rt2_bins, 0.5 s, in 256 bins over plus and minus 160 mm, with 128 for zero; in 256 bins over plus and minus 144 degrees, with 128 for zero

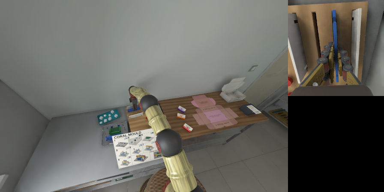R 801 215 926, -1 0 -100, 98 20 -1, 6. Base. Camera 65 186 1834, 71 -8 -70, -10 -99 0

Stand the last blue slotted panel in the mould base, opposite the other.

0 128 128 148 128 128 128 255 128 128 128
